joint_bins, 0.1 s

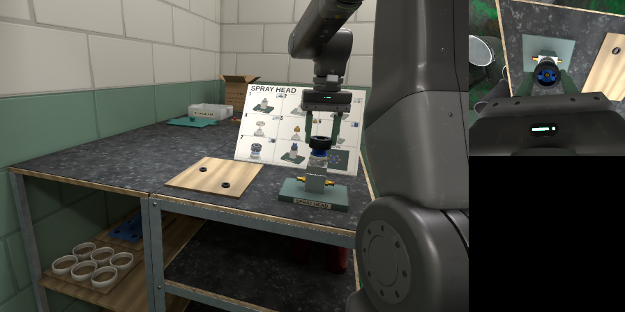R joints 4 28 84 0 68 -168, 528 -100 1070, 0 0 -100, 28 96 0, 52. Torso joints 491. Base. Camera -134 236 1237, 94 -16 -30, -16 -99 3

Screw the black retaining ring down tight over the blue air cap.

128 128 129 128 127 128 102 128 128 128 128
